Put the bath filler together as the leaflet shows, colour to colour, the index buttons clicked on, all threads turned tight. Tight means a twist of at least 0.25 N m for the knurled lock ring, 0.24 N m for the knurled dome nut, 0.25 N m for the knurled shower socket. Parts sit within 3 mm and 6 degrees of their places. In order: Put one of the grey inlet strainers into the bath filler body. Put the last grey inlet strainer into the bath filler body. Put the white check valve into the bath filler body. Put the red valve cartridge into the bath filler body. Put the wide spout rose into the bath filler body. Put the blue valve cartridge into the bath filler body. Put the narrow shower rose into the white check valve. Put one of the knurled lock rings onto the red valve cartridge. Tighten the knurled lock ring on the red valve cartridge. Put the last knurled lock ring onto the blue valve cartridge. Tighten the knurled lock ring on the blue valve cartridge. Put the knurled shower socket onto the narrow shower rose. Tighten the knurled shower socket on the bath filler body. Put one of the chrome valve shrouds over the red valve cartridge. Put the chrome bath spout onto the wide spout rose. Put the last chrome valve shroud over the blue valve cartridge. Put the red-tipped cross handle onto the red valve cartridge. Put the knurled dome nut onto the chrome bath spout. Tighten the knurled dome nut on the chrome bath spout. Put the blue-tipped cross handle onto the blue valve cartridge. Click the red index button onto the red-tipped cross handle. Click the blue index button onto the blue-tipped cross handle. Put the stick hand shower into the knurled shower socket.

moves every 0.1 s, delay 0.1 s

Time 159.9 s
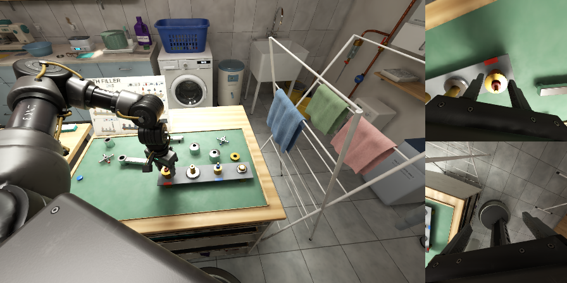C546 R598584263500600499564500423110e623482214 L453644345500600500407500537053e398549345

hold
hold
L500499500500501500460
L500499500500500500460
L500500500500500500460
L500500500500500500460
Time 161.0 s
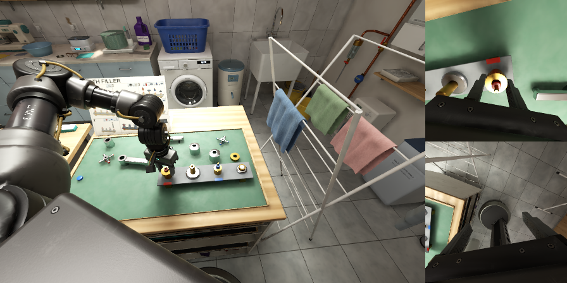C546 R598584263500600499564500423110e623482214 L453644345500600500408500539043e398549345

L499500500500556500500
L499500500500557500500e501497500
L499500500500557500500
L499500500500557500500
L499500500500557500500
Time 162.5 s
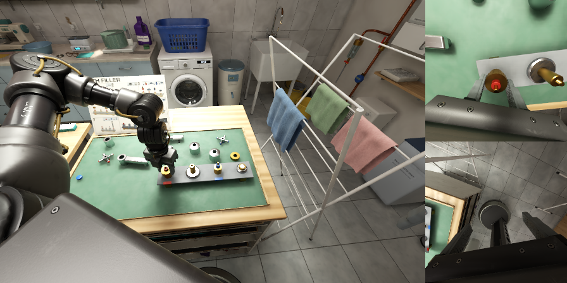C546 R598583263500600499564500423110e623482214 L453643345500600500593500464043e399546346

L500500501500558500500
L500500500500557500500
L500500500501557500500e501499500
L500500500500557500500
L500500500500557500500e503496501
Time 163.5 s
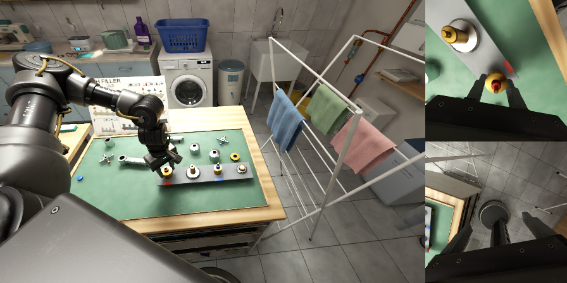C546 R598584263500600499564500423110e624482214 L453644345500600500422500437043e400545346

L500500500500544500500
L500500500500522500500
hold
hold
L500500500500500500510
Le500498500
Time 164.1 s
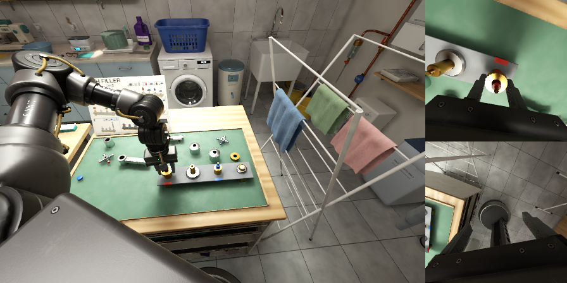C546 R598584263500600499564500423110e623482214 L453644345500600500401500483043e400545346

hold
hold
L500500500500496500500
L500500499500477500500
L500500499500456500500e499500500
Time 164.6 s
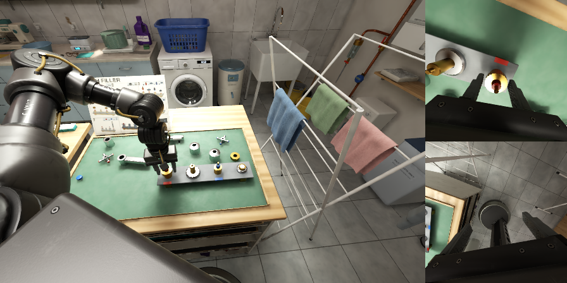C546 R598583263500600499564500423110e623482214 L453644345500600500403500477053e400544346

L500500500500445500500
L500500500501443500500
L500500500501443500500e499500500
L500500500500443500500
L500500500500444500500
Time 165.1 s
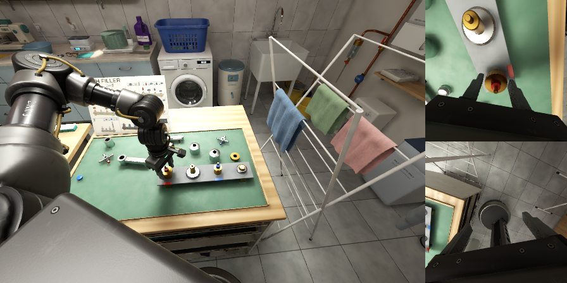C546 R598584263500600499564500423110e623482214 L453644345500600500467500406053e400545346

L500500499500444500500e499501500
L500500500500443499500
L500500500500443500500
L500500500500443500500e500500500
L500500500500444500500
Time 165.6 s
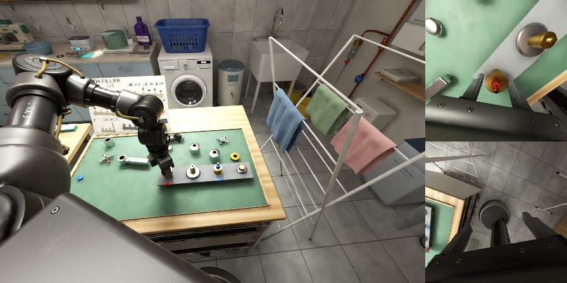C546 R598584263500600499564500423110e624482214 L453644345500600500564500424053e399547346

L500500500500443500500
L500499500500443500500e501501500
L500500500500443500500
L500500500500444500500
L500500500500444500500e501501500
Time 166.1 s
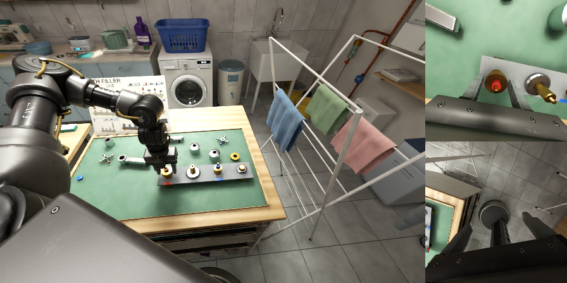C546 R598584263500600499564500423110e623482214 L453644345500600500598500517053e399547346

L500500500500443500500
L500500499500443500500
L500500499500443500500e500501500
L500500500500444500500
L500499501500443500500
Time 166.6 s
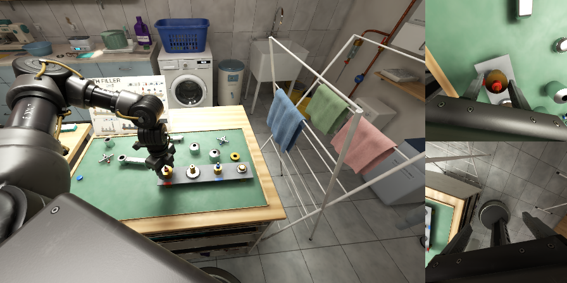C546 R598584263500600500564500423110e623482214 L453644345500600500535500594053e399548345

L500500500500443500500e499499500
L500500500500443500500
L500500500500443500500
L500500500500443500500
L500500499500443500500e500501500
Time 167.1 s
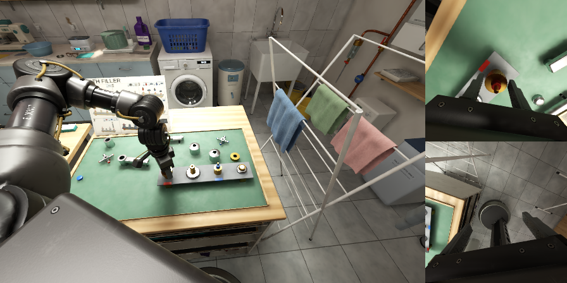C546 R598584263500600499564500423110e623482214 L453644345500600500436500577053e399548345

L500500500500447500500
L500499500500467500500
L500500500500487500500
L500500500
L500500500500500500460
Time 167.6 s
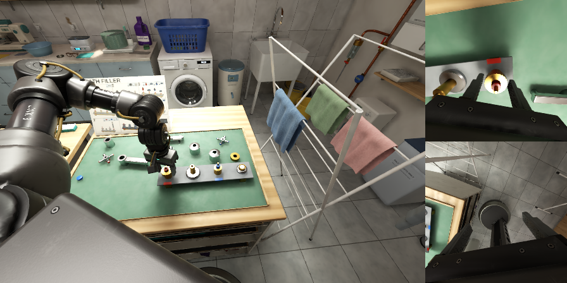C546 R598584263500600499564500423110e623482214 L453644345500600500403500526053e398549345

L500500500500500500460
L500500500500500500460
L500500500500500500460
L500500500500500500490
L500500500500500500490
L500500500500504500490
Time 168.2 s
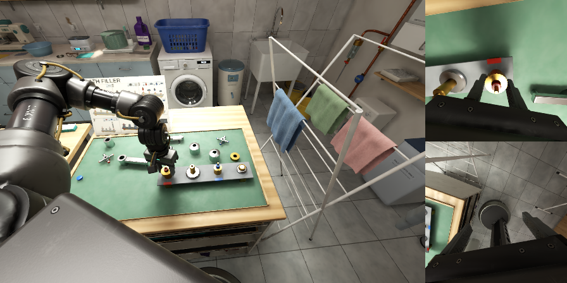C546 R598584263500600499564500423110e623482214 L453644345500600500403500526043e398549345

L500500500500524500500e500497500
Re500500500 L500500500500545500500
L500500500500554500500
L499500500500557500500
L499500500500557500500
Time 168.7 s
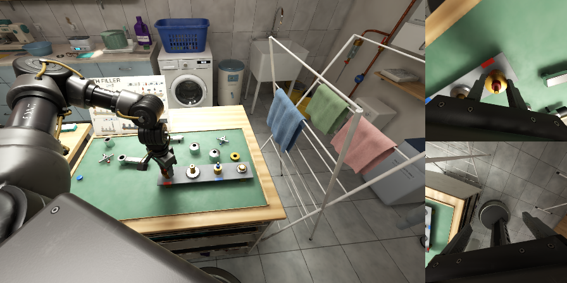C546 R598584263500600500564500423110e623482214 L453644345500600500430500572043e399548346

L499500500500556500500e501497500
L499500500500556500500
L499500500500557500500
L499500500500557500500
L499500500500557500500e501498500
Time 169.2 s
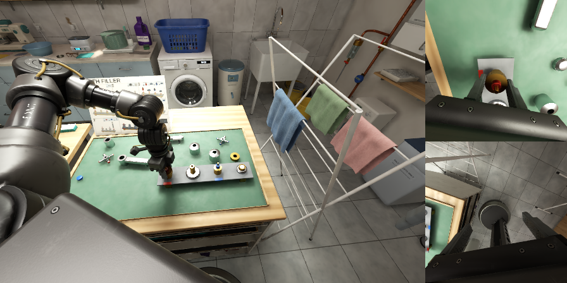C546 R598584263500600499564500423110e623482214 L453644345500600500527500596043e399548345

L499500500500558501500
L500500500500557501500
L500500500500556500500e503497501
L500500500500556500500
L499500500500558500500
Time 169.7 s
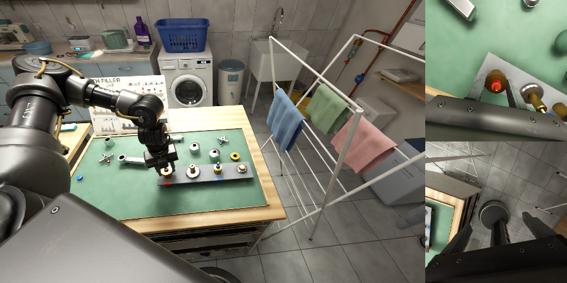C546 R598584263500600500564500423110e623482214 L453644345500600500597500526043e399547346

L499500500500558500500
L499500500500557500500e501498500
L500500500500557500500
L500500500500557500500
L500500500500557500500e503497501
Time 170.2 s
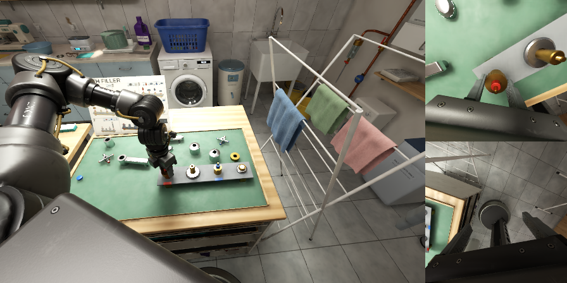C546 R598584263500600499564500423110e623482214 L453644345500600500571500429043e399546346

L500500500500557500500
L500500500500557500500
L500500500500557500500
L500500500500558500500e500499500
L500500500500557500500
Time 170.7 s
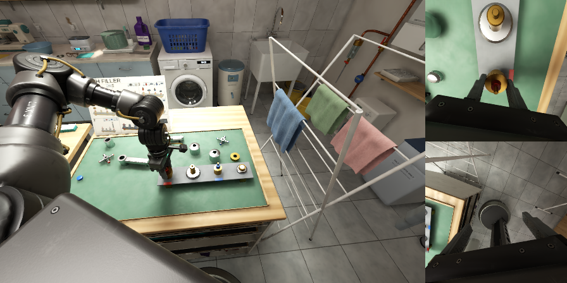C546 R598584263500600499564500423110e623482214 L453645345500600500475500403043e400546346

L500500500500556500500e502497501
L500500500500557500500
L500500500500553500500
L500500500500533500500
L500500500500513500500
